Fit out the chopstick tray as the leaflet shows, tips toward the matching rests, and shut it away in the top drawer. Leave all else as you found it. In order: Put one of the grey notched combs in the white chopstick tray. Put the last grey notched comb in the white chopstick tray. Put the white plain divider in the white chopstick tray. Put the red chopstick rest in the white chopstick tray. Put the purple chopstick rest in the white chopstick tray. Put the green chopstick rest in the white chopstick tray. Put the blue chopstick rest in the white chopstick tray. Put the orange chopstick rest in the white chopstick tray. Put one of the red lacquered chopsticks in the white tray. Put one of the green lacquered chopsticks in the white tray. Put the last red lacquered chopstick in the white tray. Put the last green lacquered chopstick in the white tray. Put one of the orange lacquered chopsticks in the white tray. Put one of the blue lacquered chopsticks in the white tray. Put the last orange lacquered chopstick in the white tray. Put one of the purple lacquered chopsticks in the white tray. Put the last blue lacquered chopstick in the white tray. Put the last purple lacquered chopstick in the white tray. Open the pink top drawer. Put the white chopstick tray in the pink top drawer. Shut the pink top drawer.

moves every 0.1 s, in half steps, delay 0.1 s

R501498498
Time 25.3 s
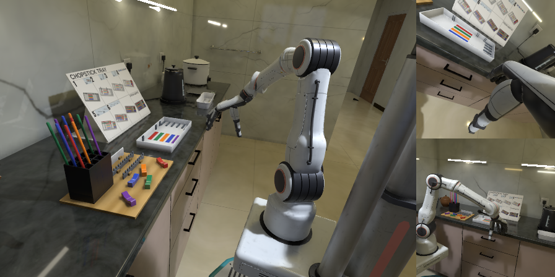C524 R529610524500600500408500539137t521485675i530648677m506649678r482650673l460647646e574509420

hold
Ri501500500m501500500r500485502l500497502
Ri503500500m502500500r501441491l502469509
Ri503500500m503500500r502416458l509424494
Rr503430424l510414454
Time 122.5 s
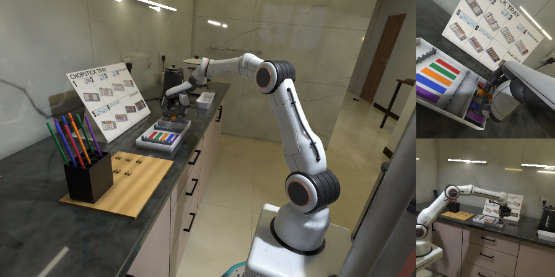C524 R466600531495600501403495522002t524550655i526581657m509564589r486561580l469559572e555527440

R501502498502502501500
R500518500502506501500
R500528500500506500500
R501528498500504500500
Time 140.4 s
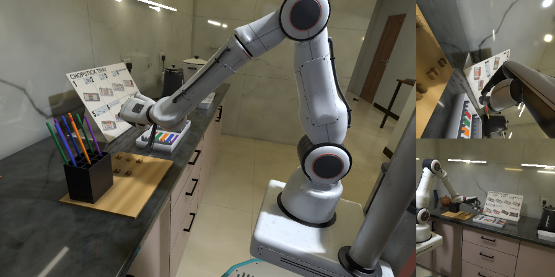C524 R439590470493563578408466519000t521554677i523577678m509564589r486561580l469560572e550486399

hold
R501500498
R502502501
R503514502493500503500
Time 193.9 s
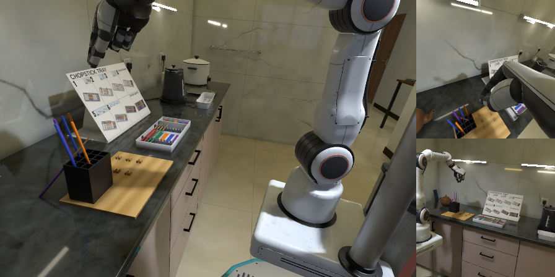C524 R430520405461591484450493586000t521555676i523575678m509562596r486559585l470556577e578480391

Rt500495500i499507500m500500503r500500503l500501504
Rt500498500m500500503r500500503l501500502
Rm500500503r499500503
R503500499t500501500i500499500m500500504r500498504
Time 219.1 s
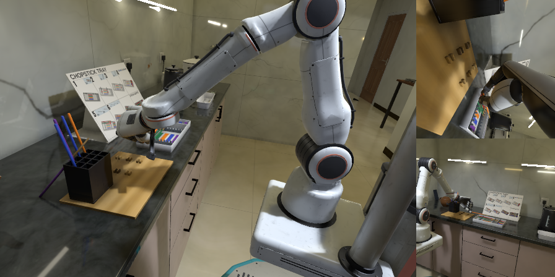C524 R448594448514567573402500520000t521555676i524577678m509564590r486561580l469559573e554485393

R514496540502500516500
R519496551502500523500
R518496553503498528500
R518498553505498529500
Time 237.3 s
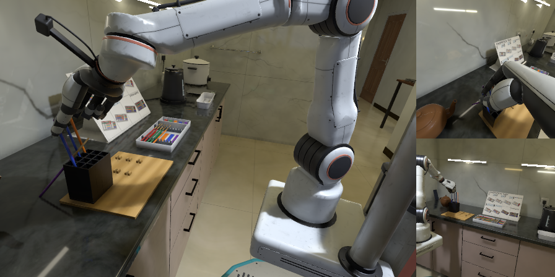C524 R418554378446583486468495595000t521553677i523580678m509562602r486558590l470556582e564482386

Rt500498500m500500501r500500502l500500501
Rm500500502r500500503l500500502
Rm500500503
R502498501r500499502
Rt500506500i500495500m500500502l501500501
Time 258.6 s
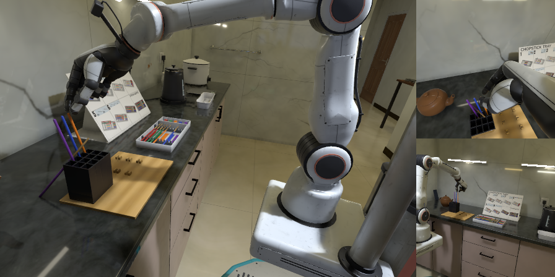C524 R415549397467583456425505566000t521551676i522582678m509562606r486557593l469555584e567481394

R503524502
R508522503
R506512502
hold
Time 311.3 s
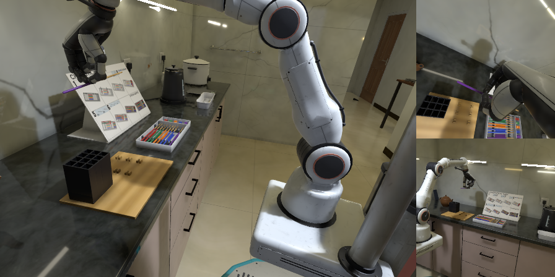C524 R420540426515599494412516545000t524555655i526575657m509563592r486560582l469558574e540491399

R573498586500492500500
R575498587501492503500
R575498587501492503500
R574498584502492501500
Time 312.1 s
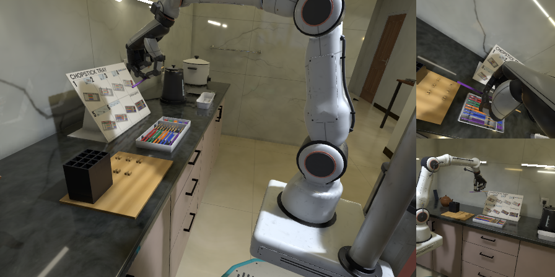C524 R451541463512599496407513533000t524555655i526575657m509563592r486560582l469558574e562483404

R563548575502492501500
R557564566501494503500
R550580554501494503500
R539594542502494501500
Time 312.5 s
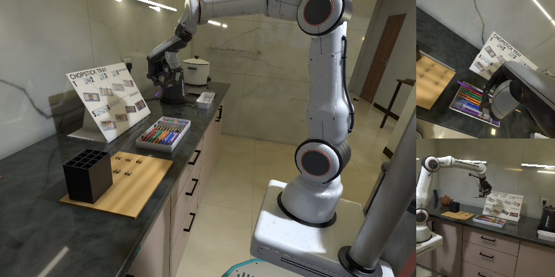C524 R464554479510599497405511528000t524555655i526575657m509563592r486560582l469558574e566483407

R528600530502494501500
R520606520502494501500
R514608512502494501500
R510608507501494503500
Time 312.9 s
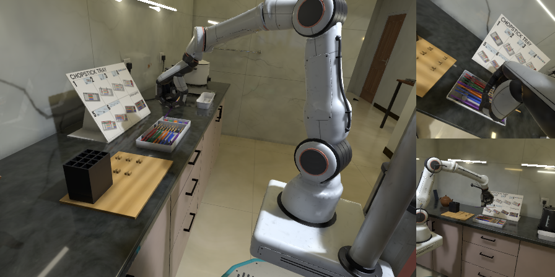C524 R469576486510599497403510523000t525555655i526575657m509563592r486560582l469558574e565484411

R508606505501496503500
R507588504501496503500
R506566502
R504536501
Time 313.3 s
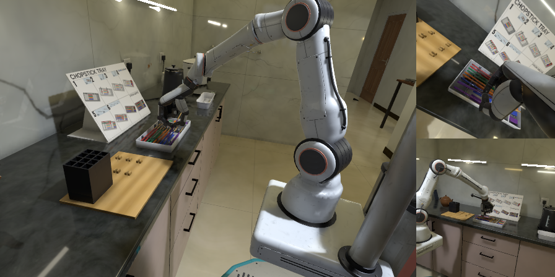C524 R470597487509600497402509519000t525555655i526575657m509563592r486560582l469558574e561486417

hold
hold
hold
hold
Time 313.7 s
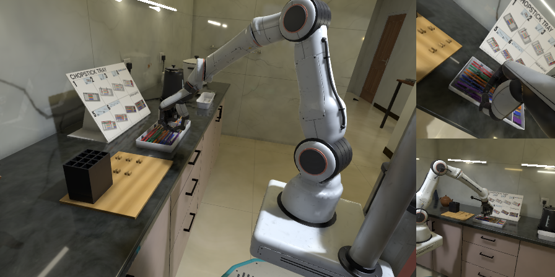C524 R471600487509600498402509519000t525555655i526575657m509563592r486560582l469558574e560487418

hold
R499498497
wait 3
R500500500497500501500
R499500502492500502500
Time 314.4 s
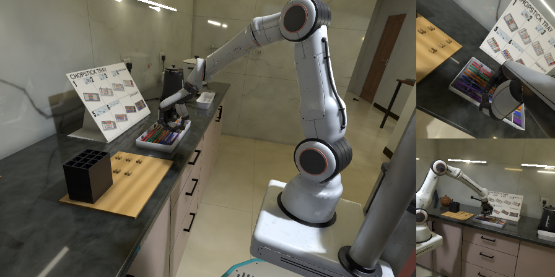C524 R470600487509600498402509519000t525555655i526575657m509563592r486560582l469558574e560487418

R501502503486502503500
R501502506481502504500
R499504504481502504500
R499504504483502503500
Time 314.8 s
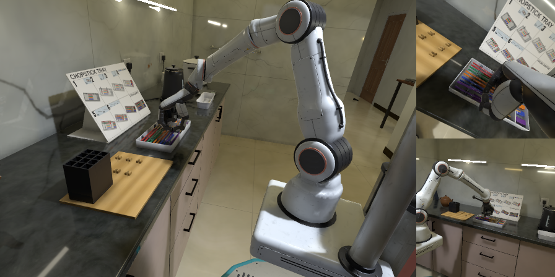C524 R470601487507599490402509519000t525555655i526575657m509563592r486560582l469558574e558489422

R499502502488502504500
R500500500491502503500
R503500499
hold
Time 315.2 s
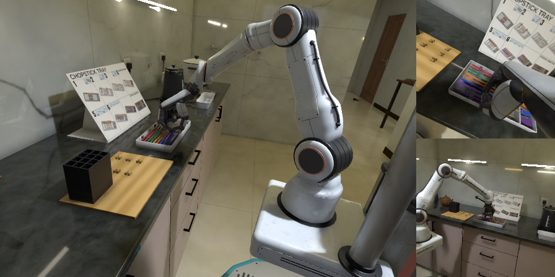C524 R469602487504597478402509520000t525555655i526575657m509563592r486560582l469558574e556491427

hold
hold
R501504498
R503512499498500499500
R503516499497500501500
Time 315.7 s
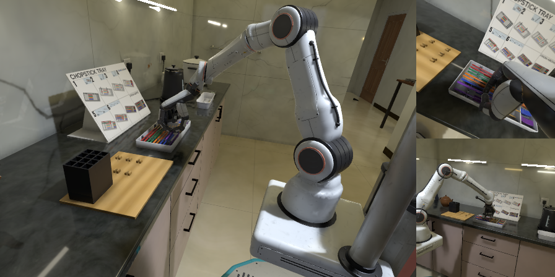C524 R469602488504597477402509520000t525555655i526575657m509563592r486560582l469558574e556491427

R502514501
R503508499
hold
R501498498500500500500
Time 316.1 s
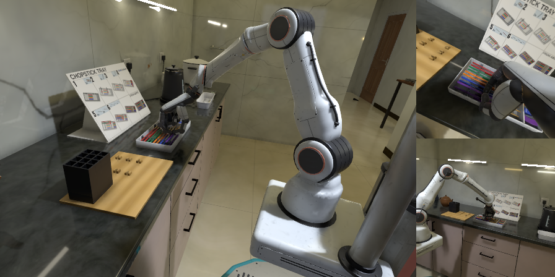C524 R470605488504597476402509520000t525555655i526575657m509563592r486560582l469558574e555493429

hold
hold
R501500498
R501504498t500503499i500497499
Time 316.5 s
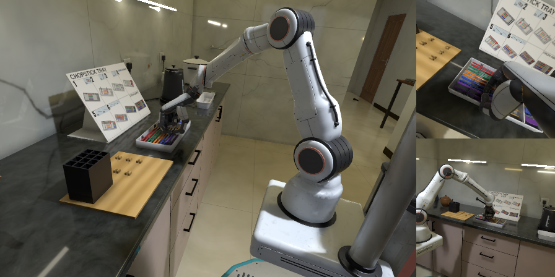C524 R469605488504597476402509520000t525555655i526575657m509563592r486560582l469558574e555493429

Rt500501500i500499500
Rt500499500i500501500
Rt500498500i500502500
Rt500498500i500503500
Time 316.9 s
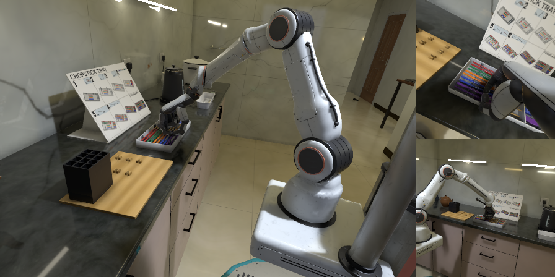C524 R469606488504597476402509520000t524554655i526575657m509563592r486560582l469558574e555493429

Rt500496500i499506500m500500503r500499502l500499502
Rt500495500i499508500m500501505r500500504l500500504
Rt500497499i499506499m500501506r500500505l500500505
Rt500499500m499501505r500500505l500500504
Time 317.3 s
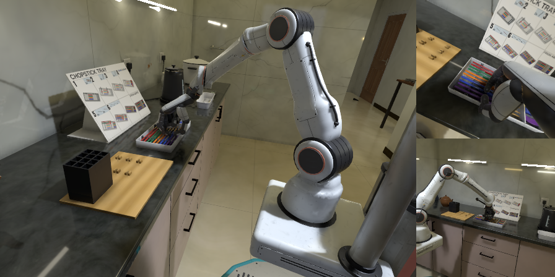C524 R469606488504597476402509520002t524550655i526583657m509563596r486560585l469558577e555493429

Rr500500504
Rm500500503l500500502
Rm500500503r500500503l501500502
Rm500500503
Rm500500503r500499502l501499501
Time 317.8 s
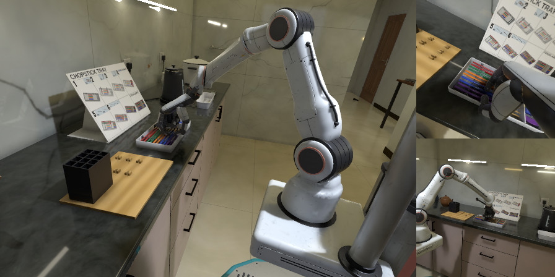C524 R469606488504597476402509520004t524549655i525585657m509563601r486560590l469558581e555493429

Rl500499501
R503496499m500499502r500499501
R503480499m500499502r500499501l501499501
R501464498r500499501l501499501
R501454498r500499501l501499501
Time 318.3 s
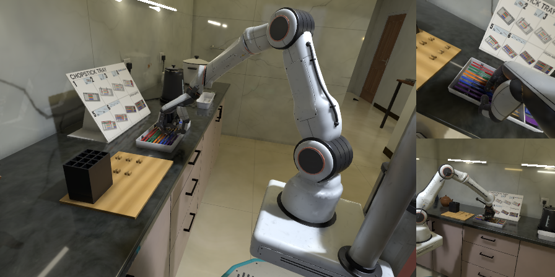C524 R470605488504597476402509519003t524549655i525585657m509562604r486558592l469556583e556492429

R501454498r500499501
R502454501
R501462498
R501478498
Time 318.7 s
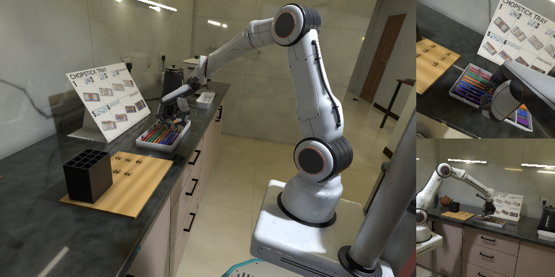C524 R470595488504597476402509520003t524549655i525585657m509562605r486557594l470555584e558490426

hold
hold
hold
hold
hold
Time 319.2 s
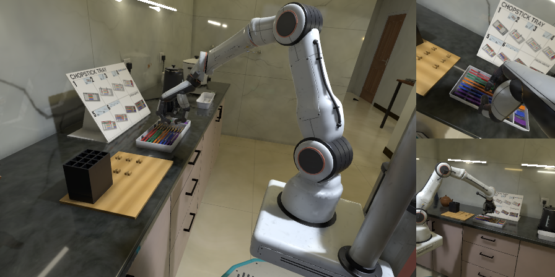C524 R469593488504597476402509520003t524549655i525585657m509562605r486557594l470555584e558490425

Rt500495506i499503505
Rt500480517i496526519
Rt500460522i494549521
Rt499447514i496551512
Rt500461504i501531501
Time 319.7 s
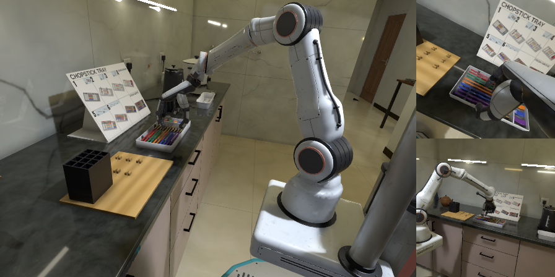C524 R469593488504597476402509520053t524519676i520624679m509562605r486557594l470555584e558490425

Rt498477498i503515497
Rt498490497i502507498
hold
Rt499497499
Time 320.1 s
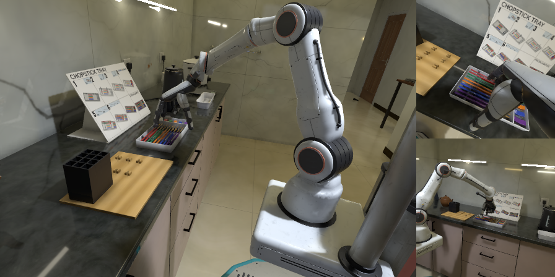C524 R469593488504597476402509520098t522486676i522648676m509562605r486557594l470555584e558490425

hold
hold
hold
hold
R506470499
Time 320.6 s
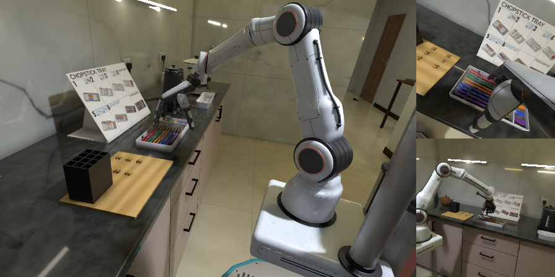C524 R469593488504597476402509520100t521484675i522648676m509562605r486557594l470555584e558490425

R515446503497502501500t500508502i499491502
R544452510486518500500t500514502i499485502
R574478515471534497500t500516501i500483501
R588494519462546496500t500512500i500488500
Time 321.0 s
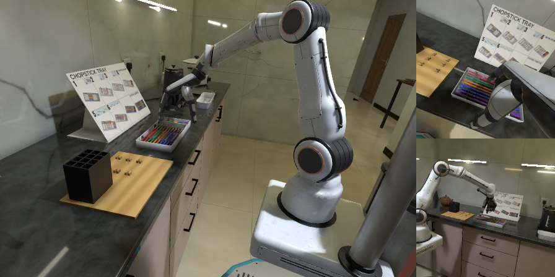C524 R473585488503596472403510524088t521491677i521639678m509562605r486557594l470555584e561488423

R586502518460548495500t500510500i500489500
R583504516458550494500t500512500i500487500
R580506516458550494500t500512500i500488500
R576514516458550494500t500510500i500488500
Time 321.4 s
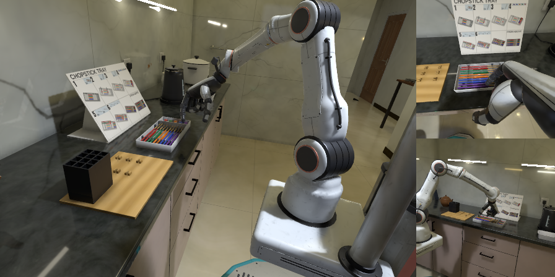C524 R493584492487582444420525555060t521510677i521620678m509562605r486557594l470555584e568487424

R569522514458550494500t500510500i500488500
R565532514458550494500t500510500i500488500
R555538514461548494500t500510500i500488500
R547548512461548494500t500510500i500488500
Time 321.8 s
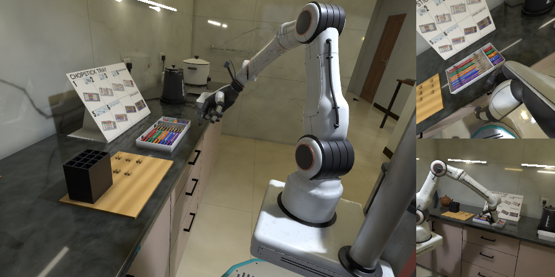C524 R506588495465562430446547570040t521522677i521605678m509562605r486557594l470555584e573488428

R538554511460548495500t500510500i500494500
R529558510460550495500t500511500i500494500
R523564508461550494500t500500499i500498500
R516564505463548495500t500503499i500493499m500500498r500500498l500500499
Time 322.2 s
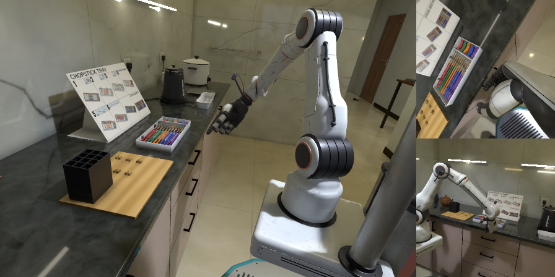C524 R513599498440542432474570566023t521535677i522596678m509562605r486557594l470555584e576491434

R511566505463550495500t500502500i500498500m500500501r500500501l500500501
R508564503463550495500r500500501
R509566501461550494500t500504500r500500501l501500501
R508568503461550494500t500501500i500499500
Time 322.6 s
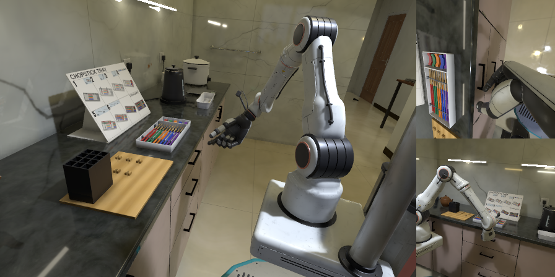C524 R514613500418525449498588547020t522537677i522593678m509562606r486557594l469555585e578495441

R508570503463550495500t500504499i500495499m500500497r500500497l501500498
R508574503463550495500t499500500i500499500m499500500r500500499l501500500
R506578502464548493500t500502500i500501500r500500501l500500501
R504576501467542493500i499503500r500500501l500500501
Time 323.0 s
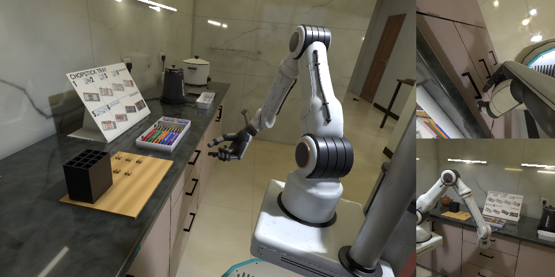C524 R515629503404516477513598515016t521539676i522591678m509562605r486557593l470555584e578500448

R502566497473534494500
R502540497485522497500
hold
Ri500501500
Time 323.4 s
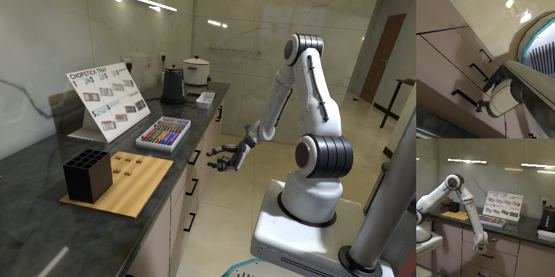C524 R515641504401516495516599496016t521540676i522593678m508562606r486557594l470555585e578506455

hold
Ri501500500
Rm499500500
R487498501
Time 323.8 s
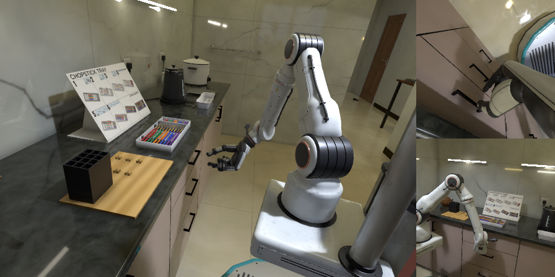C524 R515641504401516495517599496016t521540676i522593678m508562606r486557594l470555585e578506455

R469498504
R453500505500498500500
R450500508
R450498508m499500500
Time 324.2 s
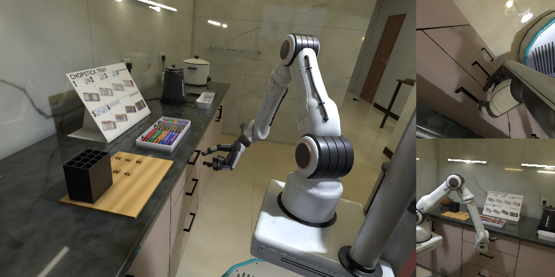C524 R508641505402516494517599496016t521540676i523592678m508562606r486557594l470555585e574507455

R455498506i500501500
R466500504
Ri501501500
R498498499m499499499
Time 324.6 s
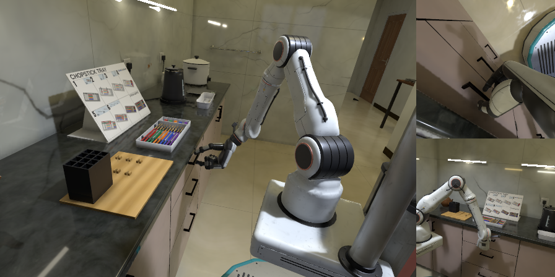C524 R499641506402516494517599496016t521540676i523592678m507562606r486557594l470555585e569508455

Ri501501500
Rt500504500i500498500
Rm499500500
Rt500504500
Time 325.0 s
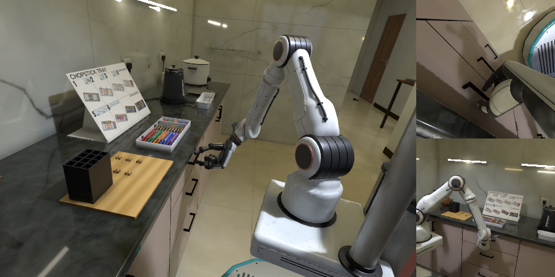C524 R499641506402516494517599496014t522542676i525592678m506562605r486557594l470555585e569508455

Rt500504500i501498500
Rm499500500
Rt500503500
Rt499503500i500498500
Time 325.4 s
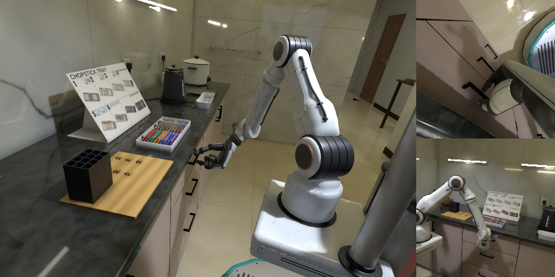C524 R499641506402516494517599496008t522546676i526590678m505562605r486557594l470555585e569508455

Rt499503500m499500500
Rt500503500
Rt500504500i501498500
Rt500499500i501497500m499501501
Ri501497500
